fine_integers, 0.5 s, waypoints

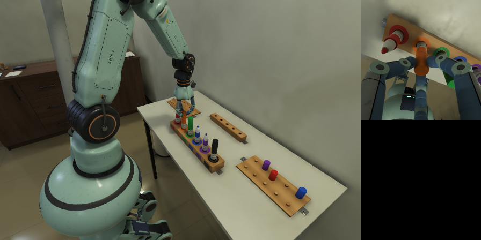R 354 123 141, -1 0 -100, -6 -100 0, 19, tips 0 -17 146, 16 9 146, -15 9 146. Base. Camera -7 -508 609, 39 72 -58, 87 -49 -2
35412,12321,14107,-31361,887,136,1920,0,-1663,14588,1581,893,14596,-1549,919,14624,0,0,0

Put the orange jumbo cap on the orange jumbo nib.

35409,12317,14769,-31362,881,137,3934,0,-2740,14611,2418,1453,14610,-2397,1450,14632,-2,15,0
